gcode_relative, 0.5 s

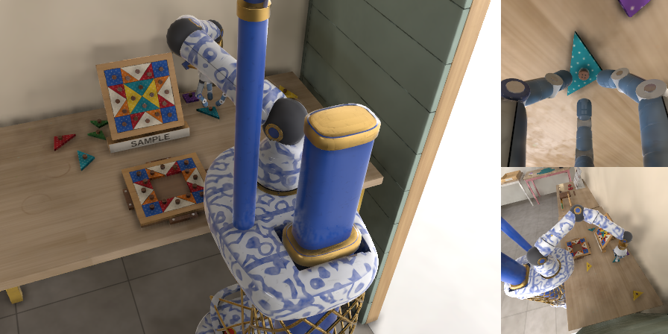R 591 -1 50, -2 2 -100, 31 -95 -2, 32, tips 0 -24 146, 21 12 146, -21 12 147. Base. Camera -840 502 1107, 68 -31 -67, -39 -92 4

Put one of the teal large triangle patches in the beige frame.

G91 G1 X-0.3 Y0.3 Z-17.2 A0.0 B0.0 C0.0 S24.3
M100 (thumb) 0.0 4.1 0.0
M100 (index) -3.9 -2.0 0.0
M100 (middle) 5.0 -1.9 0.0
